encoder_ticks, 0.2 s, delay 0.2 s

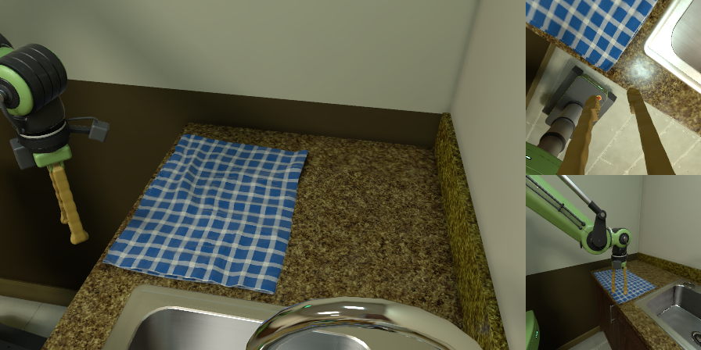R joints 0 7 131 0 89 -51, 556 -1 1028, 0 0 -100, 78 -63 0, 42. Torso joints 269. Camera 1025 -463 1555, -24 77 -59, 95 30 0
2050,2122,3537,2051,3060,1464,42,269

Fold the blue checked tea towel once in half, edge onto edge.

2090,2051,3465,2045,3058,1425,70,269
